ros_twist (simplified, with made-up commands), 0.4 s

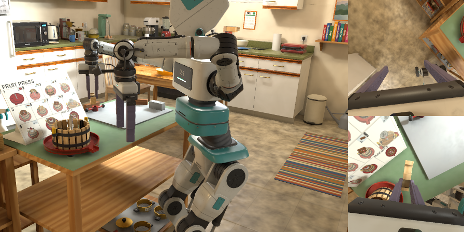R 493 -332 185, 0 0 -100, -100 7 0, 25. L 493 355 244, 0 0 -100, 0 -100 0, 128. Base. Camera 739 1369 630, -36 -88 -30, -93 37 4

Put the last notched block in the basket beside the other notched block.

right_twist: {linear: {x: 0.110, y: 0.200, z: 0.044}, angular: {x: -0.01, y: -0.01, z: 0.61}}
right_gripper: {position: 0.001}
left_twist: {linear: {x: 0.000, y: 0.000, z: 0.000}, angular: {x: 0.00, y: 0.00, z: 0.00}}
left_gripper: {position: 0.128}
cmd_vel: {linear: {x: 0.000, y: 0.000}, angular: {z: 0.000}}
